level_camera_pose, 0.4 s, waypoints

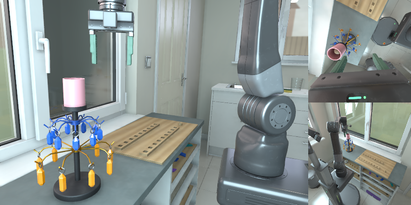R -114 4 577, 0 100 0, 100 0 6, 80. Base. Camera 381, 1 19 98, 100 -3 0
R472501394500600500600500506080 B500500500

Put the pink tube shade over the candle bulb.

done
